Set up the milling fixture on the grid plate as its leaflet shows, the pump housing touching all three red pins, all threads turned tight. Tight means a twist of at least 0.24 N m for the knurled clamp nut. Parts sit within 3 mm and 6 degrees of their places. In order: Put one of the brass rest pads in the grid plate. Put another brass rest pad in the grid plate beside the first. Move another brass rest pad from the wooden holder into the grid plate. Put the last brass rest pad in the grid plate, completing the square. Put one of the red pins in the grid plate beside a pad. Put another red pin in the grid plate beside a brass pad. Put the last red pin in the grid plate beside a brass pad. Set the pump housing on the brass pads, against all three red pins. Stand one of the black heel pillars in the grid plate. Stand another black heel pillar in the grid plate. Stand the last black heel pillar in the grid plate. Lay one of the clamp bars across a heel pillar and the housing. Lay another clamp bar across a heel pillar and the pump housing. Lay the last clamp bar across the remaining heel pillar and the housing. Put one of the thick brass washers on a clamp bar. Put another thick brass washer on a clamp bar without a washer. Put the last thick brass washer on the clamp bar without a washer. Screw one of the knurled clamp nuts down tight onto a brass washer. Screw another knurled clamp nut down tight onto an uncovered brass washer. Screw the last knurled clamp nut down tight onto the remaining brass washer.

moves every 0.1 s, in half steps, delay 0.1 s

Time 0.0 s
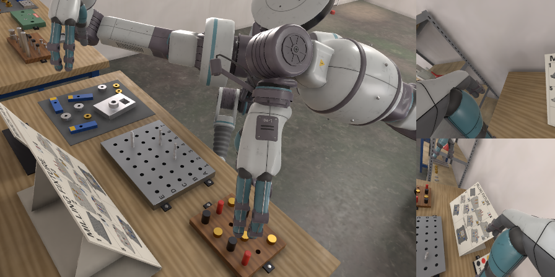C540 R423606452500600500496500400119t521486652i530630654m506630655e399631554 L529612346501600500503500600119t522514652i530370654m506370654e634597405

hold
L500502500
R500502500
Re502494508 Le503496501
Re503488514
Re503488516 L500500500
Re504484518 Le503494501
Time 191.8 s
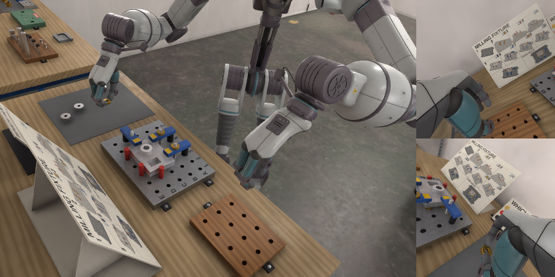C540 R432666481498600494463494407009t524536633i528575636m509556579e474647615 L542632380501600500573499568028t522466653i534418655m509418654e662610441

R564474407e470546401
R572474410
R577478411
R577490420
R568506434
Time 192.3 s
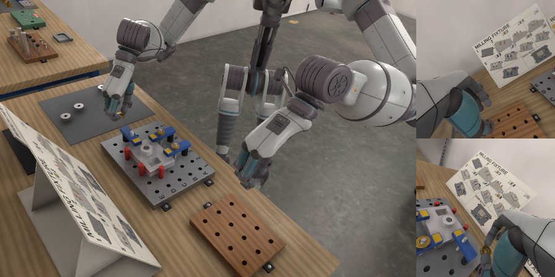C540 R450660456497600494463494407009t524536633i528575636m509556579e465658588 L542633380501600500573499568028t522466653i534418655m509418654e662609441

R544522458
R522530481
R506522495t502513494i501487492
R503508501
hold
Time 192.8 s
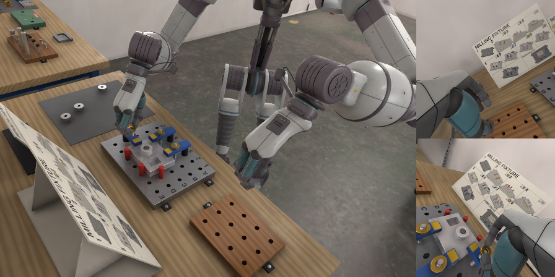C540 R458665448498600494463494407009t524536634i526575636m509556579e467663578 L542633380501600500574499568028t522466653i534418655m509418654e662610441

hold
R497504499
R498506501499500498500
R498508501
R500508500
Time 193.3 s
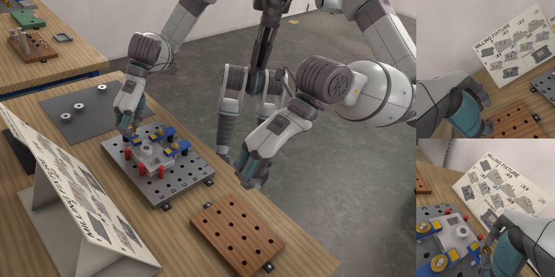C540 R458666448498600494463493407009t525536634i526575636m509556579e467663578 L542633380501600500574499568028t522466653i534418655m509418654e662610441

R500510500
R500512500
R500512500
hold
hold
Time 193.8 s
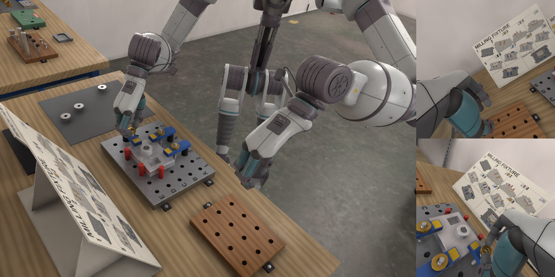C540 R458667448498600493463493407009t525536633i526576635m509556579e468663579 L542633381501600500574499568028t522466653i534418655m509418654e662610441

hold
R499502498
R499494498
R499492498
hold
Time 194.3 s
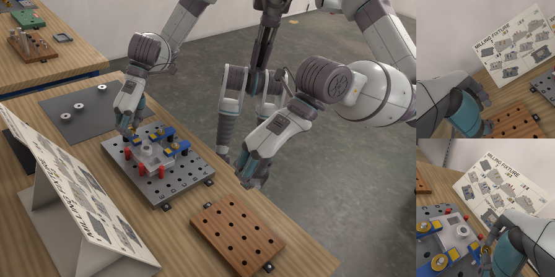C540 R458666448499600494463493407009t525536633i526576635m509556579e468663579 L542633380501600500574499568028t522466653i534418655m509418654e662610441

hold
hold
R502500504
R501502506503500501500
R500504504
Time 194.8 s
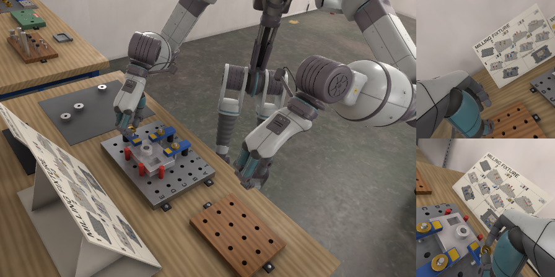C540 R458666448498600494463494407009t525536633i526576635m509556579e468663579 L542632380501600500574499568028t522466653i534418655m509418654e662609441

R501506502
R500510500
R500510500
hold
hold
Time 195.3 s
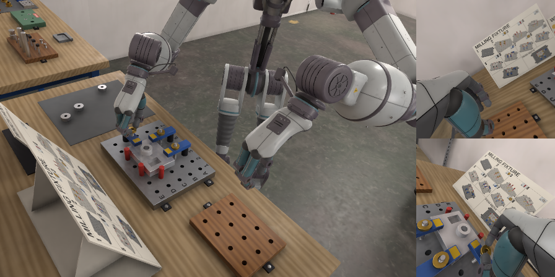C540 R458667449498600494463494407009t525536633i526576635m509556579e468663579 L542632380501600500574499568028t522466653i534418655m509418654e662609441

hold
R500508500
R500506500
R500500500
R500492500
R500490500
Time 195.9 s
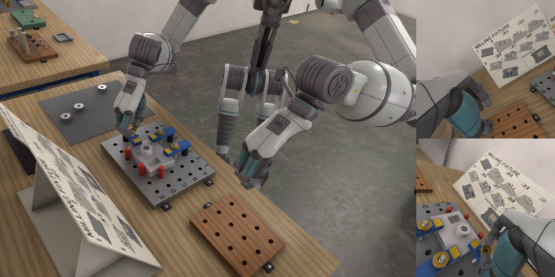C540 R458667449498600495463494407009t525536633i526576635m509556579e468663579 L542633380501600500574499568028t522466653i534418655m509418654e662610441

hold
hold
hold
R498502496499500498500
R497504493
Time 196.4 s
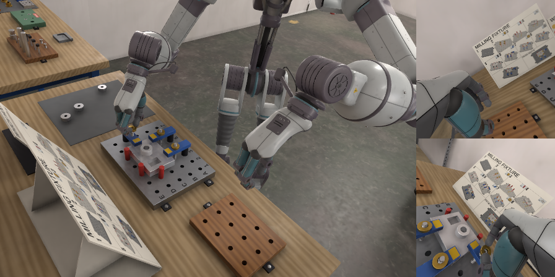C540 R458665449498600495463494407009t525536633i526575635m509556579e467663579 L542632380501600500574499568028t522466653i534418655m509418654e662609441

R497506495501500497500
R499508498
R500510500
R501510502
R501512502
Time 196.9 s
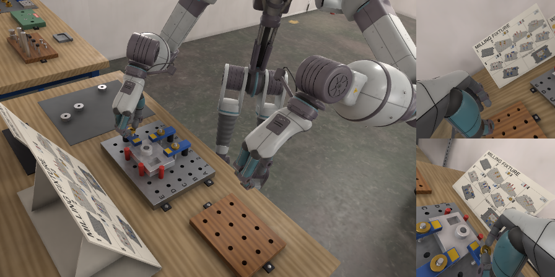C540 R458667448500600495463495407009t525536633i526576635m509556579e467663578 L542632380501600500574499568028t522466653i534418655m509418654e662609441

hold
R500510500
hold
R500508500
R500500500
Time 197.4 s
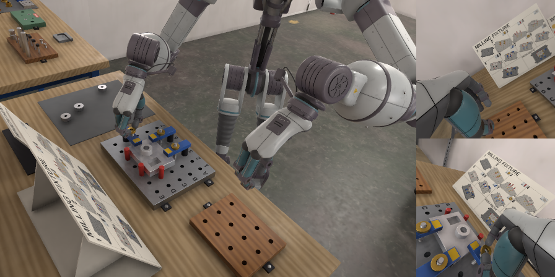C540 R458667448500600495463495407009t525536632i526576635m509556579e467663578 L542633380501600500574499568028t522466653i534418655m509418654e662610441

R500494500
R500492500
hold
hold
hold
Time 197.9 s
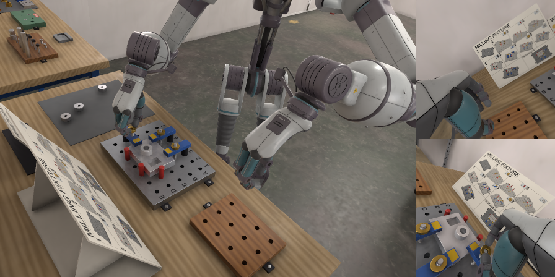C540 R458666448500600495463495407009t525536633i526576635m509556579e467663578 L542632380501600500574499568028t522466653i534418655m509418654e662609441

R499504503
hold
R499506503
R498508501
R500510500
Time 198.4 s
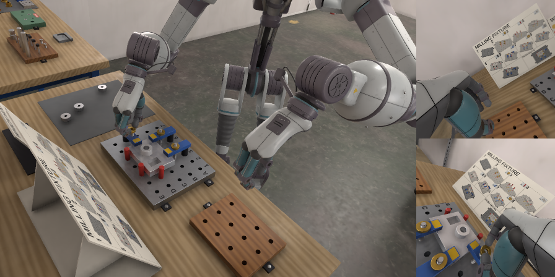C540 R457667448500600495463495407009t525536633i526576635m509556579e467663578 L542632380501600500574499568028t522466653i534418655m509418654e662609441

R500512500
hold
hold
Rt500513494
hold
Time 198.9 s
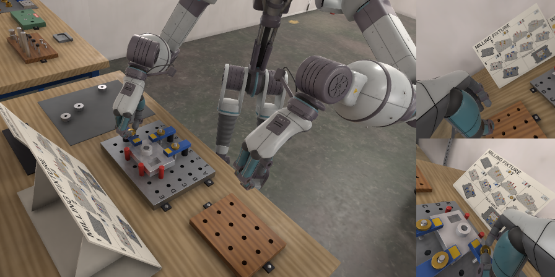C540 R458668448500600495463495407009t525536633i526575635m509556579e468663579 L542633380501600500574499568028t522466653i534418655m509418654e662609441

hold
R500506500
R498512501
R498514501
R498512501t500510496i502490495
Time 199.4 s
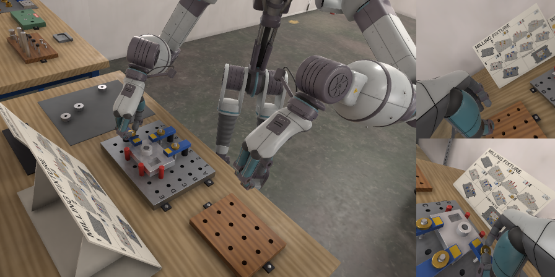C540 R458670448500600495463495407009t525536633i526576635m509556579e468663580 L542633380501600500573499568028t522466653i534418655m509418654e662609441

Rt500503499i501496499
Rt500499500i500501500
hold
Rt500498500
Ri500501500
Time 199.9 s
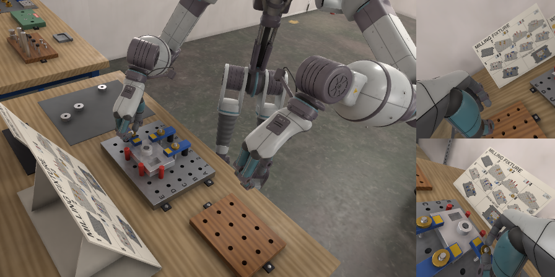C540 R457670448500600495463495407010t525536633i527576635m509556579e469663580 L542633380501600500574499568028t522466653i534418655m509418654e662610441

Rt500496500i499504500
Rt500493501i499509500m500499504
Rt500495501i499509500m500500507
Rt499499500i499505500m500500507
R500498500m500500508
R500480500m500500506
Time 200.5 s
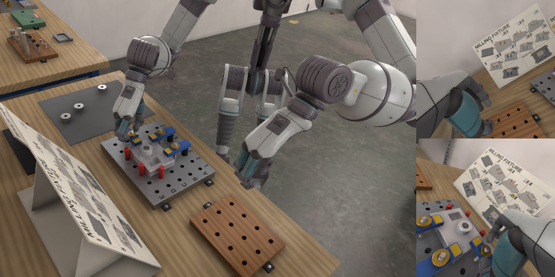C540 R457671448500600495463495407021t524529634i525586635m509555585e469663581 L542632380501600500574499568028t522466653i534418655m509418654e662609441

R500458500t500501500m500499506
R493444503
R480442510
R467452518
R458466523
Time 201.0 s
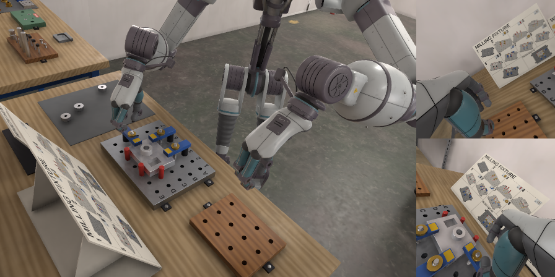C540 R456660449500600494463495407019t524530633i525586635m509554593e464662577 L542633380501600500574499568028t522466653i534418655m509418654e662609441

R470482517
hold
hold
hold
hold
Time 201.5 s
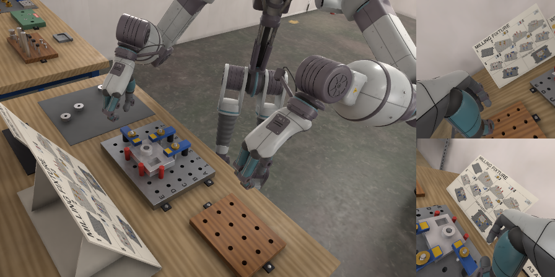C540 R450655453500600495463495407019t524530633i525586635m509554593e460660579 L542633380501600500573499568028t522466653i534418655m509418654e662610441

hold
Rt501498504i500504506m499500505
Rt500486515i501518517m499502525
Rt500473520i505533519m498528550
Rt499466514i505532511m500567553
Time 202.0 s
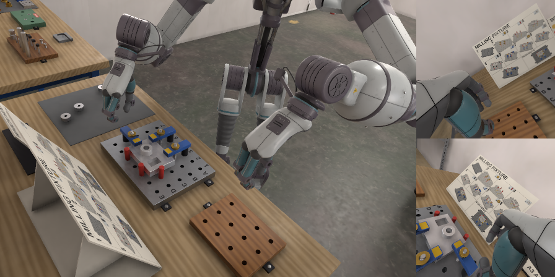C540 R450655453500600495463495407026t525527639i525593644m508553601e460660578 L542632380501600500574499568028t522466653i534418655m509418654e662609441

Rt498470504i507522501m501564534
Rt497482499i505510499m503547510
Ri503505499m502520500
hold
Rm500504500
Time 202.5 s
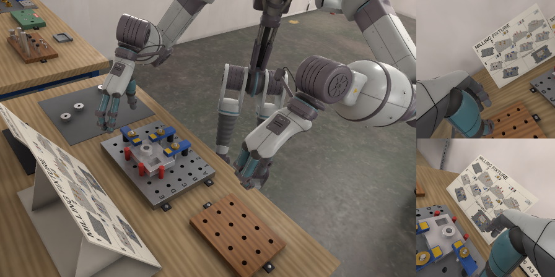C540 R450655453500600495463495407119t522487652i533629654m509627655e460660578 L542633380501600500574499568028t522466653i534418655m509418654e662609441

Re486490509
Re459470520
Re436452529
R498502501e432444529
Re434442525
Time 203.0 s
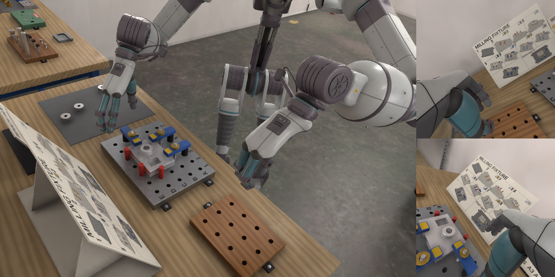C540 R450656453499600495463495407119t521487652i533630654m509631655e453654582 L542633380501600500574499568028t522466653i534418655m509418654e662610441

R500500500e437440522
Re437438522
Re439436516
Re442434513
Re444432507
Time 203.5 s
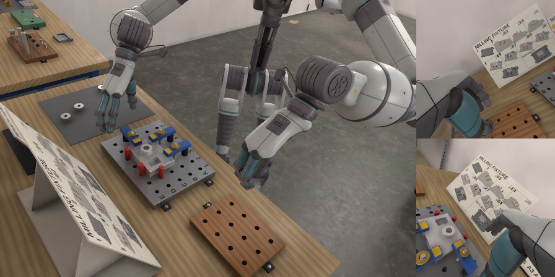C540 R450656453499600495463495407119t521487652i533629654m509631655e435637587 L542633380501600500574499568028t522466653i534418655m509418654e662610441

R500500500e445430506
Re448430503
Re455436499
Re475462499
hold
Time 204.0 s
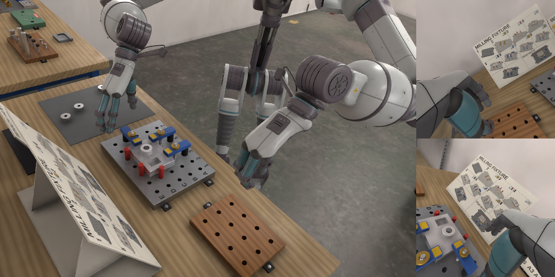C540 R450656453499600495463495407119t521487652i533629654m509631655e421619588 L542633380501600500574499568028t522466653i534418655m509418654e662610441

hold
R501502502
hold
Rt500505501i500499500m500499499
R495486503500496500500t500509502i500496501m500496500
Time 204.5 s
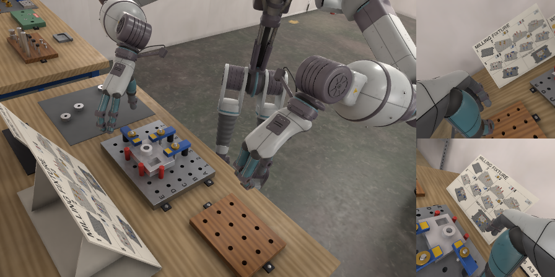C540 R450655453499600495463495407119t521487652i533629654m509631655e420618588 L542633380501600500574499568028t522466653i534418655m509418654e662609441

R486466507500490500500t500511501i500493501m500492500
R463458520500484500500t500511500i500491500m500490500
R438464532502482499500t500511500i500490500m500489500
R419476544502480499500t500510500i501490500m500489500
R410488548500478500500t500511500i501490500m500489500
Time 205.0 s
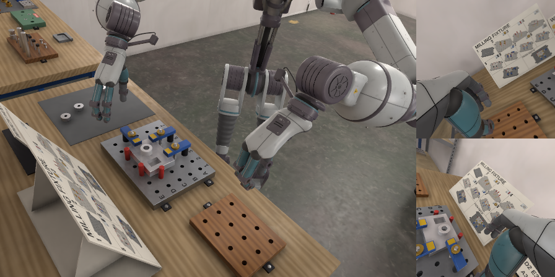C540 R442648457500600495473495404096t521502653i533618655m509619654e420612595 L542633380501600500574499568028t522466653i534418655m509418654e662609441

R407500547501478502500t500511500i500489500m500489500e519464566
R407506547503478501500t500511500i500489500m500489500e515466553
R407514547503476501500t500510500i500490500m500489500e525502532
R408518545501476502500t500509500i500490500m500489500e527522520
R413532545503476501500t500507500i500490500m500489500e518512518
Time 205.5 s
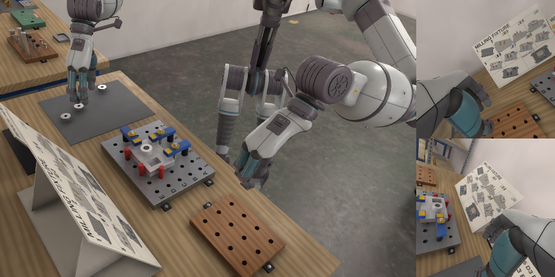C540 R418648470501600496495496400063t521518653i534601655m509602654e427606610 L542632380501600500574499568028t522466653i534418655m509418654e662610441

R417544545503476501500t500501500i500498500m500498500e505496511
R427560538503478501500t500497500i500499500m500499500
R439574530503478501500t500500499i500497500m500498500
R457580521501480502500t500503500i500497500m500498500
R475576512501482502500t501513498i499493499m500494499
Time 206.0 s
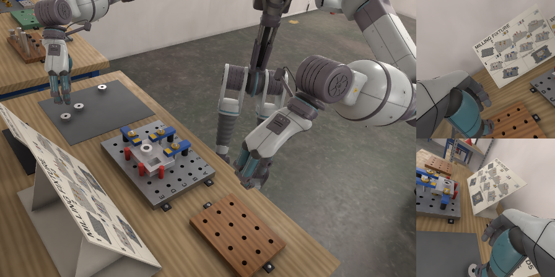C540 R398661481501600498517497401051t521522653i534594655m509594654e429608612 L542633380501600500574499568028t522466653i534418655m509418654e662609442

R490566507501486502500t500501500i500499500m500499500
R496550502501490502500t500499500
R500530500501494502500
R500512500
hold
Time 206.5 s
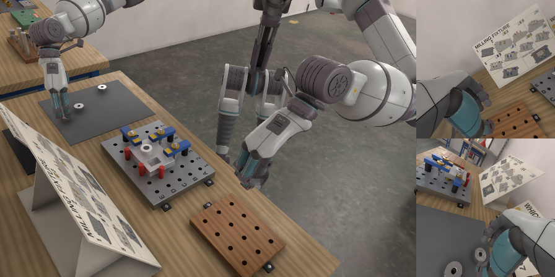C540 R394677483501600498528498404044t521526653i534590655m509591654e429612609 L542633380501600500573499568028t522466653i534418655m509418654e662609442

hold
R503510496502500499500
R505524496
R503526496
R502522499e499500498
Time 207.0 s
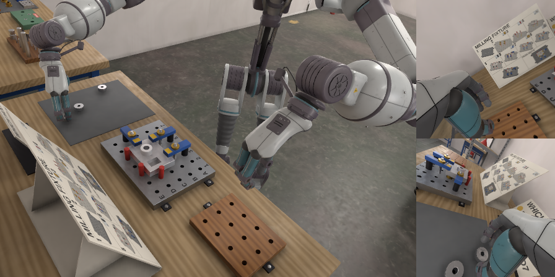C540 R395680482501600499529499404044t521526653i534590655m509591654e429613608 L542633380501600500573499568028t522466653i534418655m509418654e662609442

R500516500e498496501
R500510500
R499502498
hold
Rt500501500i500498500m500498500
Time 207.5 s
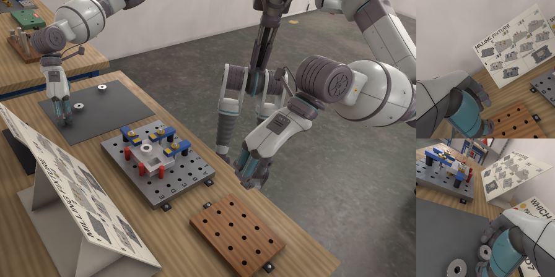C540 R395683482501600499529499404044t521526653i534590655m509591654e428613607 L542632380501600500574499568028t522466653i534418655m509418654e662610441

Rt500504500i500494500m500495500
hold
Rt500504500i500494500m500495500
Rt500503500i500494500m500495500
Rt500503500i500494500m500495500
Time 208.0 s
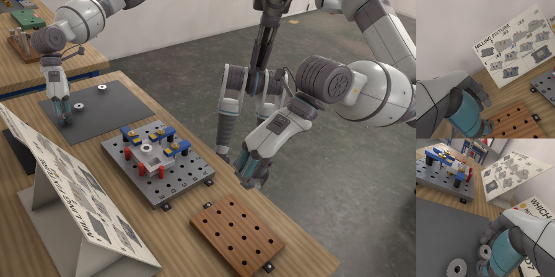C540 R395683482501600499529499404035t522529653i534584655m509586654e429613607 L542633380501600500574499568028t522466653i534418655m509418654e662610441

Rt500503500i500494500m500495500
Rt500503500i500500499m500495500
Rt500499500m500495500
Rt500502499i499496499m500499499
Rt501509498i499492499m500497498
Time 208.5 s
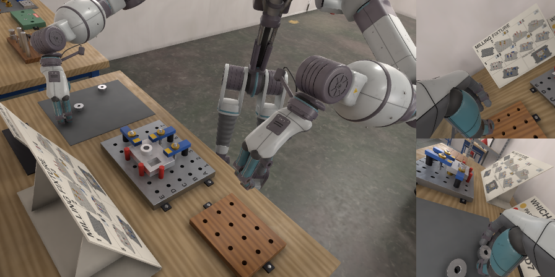C540 R395683482501600499529499404028t522532653i534580654m509580655e429613607 L542633380501600500574499568028t522466653i534418655m509418654e662610441

hold
Rt501511498m500496499
hold
Rt501512498i499493499m500495499
Ri499493498
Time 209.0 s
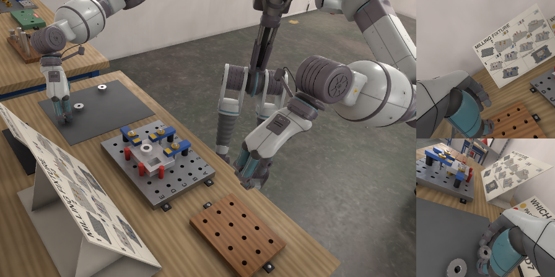C540 R395683482501600499529499404025t521533653i534578655m509579654e429613607 L542633380501600500574499568028t522466653i534418655m509418654e662610441

Ri499492498
R500498500m499495498
R503482501500492500500t501513497
R510462497500480500500
R532448489500464500500t502514497i498492498m500495498
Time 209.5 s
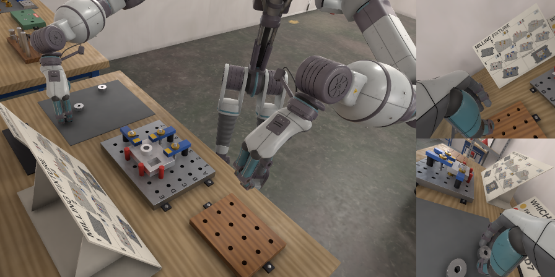C540 R395682482501600499531498405025t521533653i534577655m509578654e428613607 L542633380501600500574499568028t522466653i534418655m509418654e662610441

R559446480500452500500t503515496i498491497m500494497
R578452473500444500500t503516496
R588462471502438499500
R594468470502432499500e451468439
R596474469502428499500e446464426
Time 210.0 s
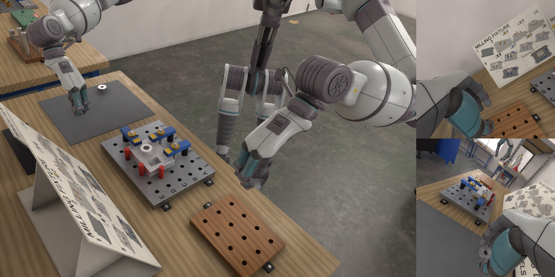C540 R411669477500600498569499427024t521533653i534577655m509578654e421607600 L542633380501600500573499568028t522466653i534418655m509418654e662610441

R596474469502426499500e444456416
R597476471501424497500e444452403
R596472469501422497500e442438390
R592474471501424497500
R577480476502436499500
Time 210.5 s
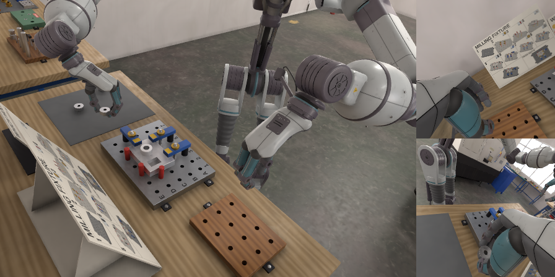C540 R433663469501600499598499480024t521533653i534577655m509578654e406595578 L542632380501600500573499568028t522466653i534418655m509418654e662609442

R563484478502450499500
R556484482501456497500
R550486485501460497500
R541488489502466499500e487380400
R533488491500472500500
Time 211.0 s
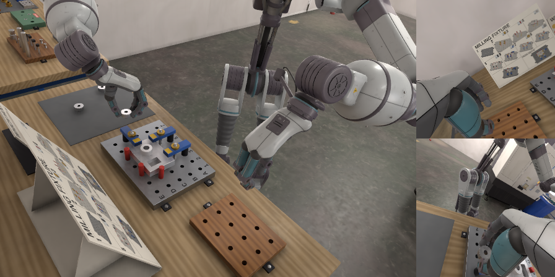C540 R453658463501600500594499535024t521533653i534577655m509578654e396571549 L542633380501600500573499568028t522466653i534418655m509418654e662609442

R531492491499476498500e509392409
R532488489499476498500e515410413
R533490491502474499500e519430415
R547492486502466499500i499490497m500495499e529436399
R565486478499454498500e544432376
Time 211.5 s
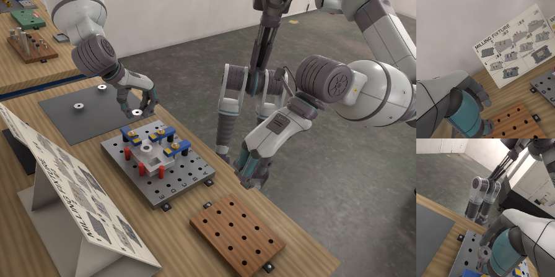C540 R462656461501600501582499557024t521533653i534577655m509578654e399544524 L542633381501600500574499568028t522466653i534418655m509418654e662610441

R575492475499446498500
R572508479502446499500
R559514480500450500500
R535522490499458498500
R513526500499472498500
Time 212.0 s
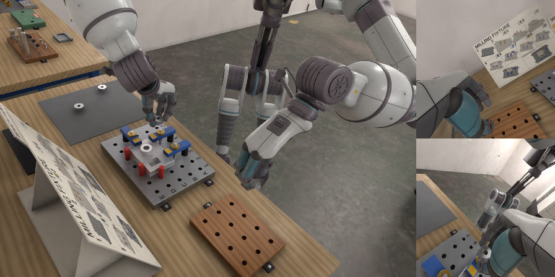C540 R478655455501600502552498585024t521533653i534577655m509578654e413531490 L542633380501600500573499568028t522466653i534418655m509418654e662610441

R501516502499486498500
R498504501500496500500
hold
hold
R497500499
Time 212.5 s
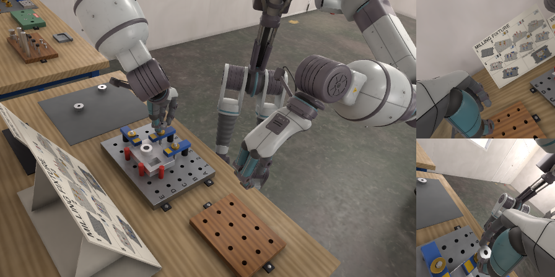C540 R481660454501600502536498593024t521533653i534577655m509578655e417531483 L542632380501600500574499568028t522466653i534418655m509418654e662610441

R495502498499502503500
hold
hold
R500502500
R500506500
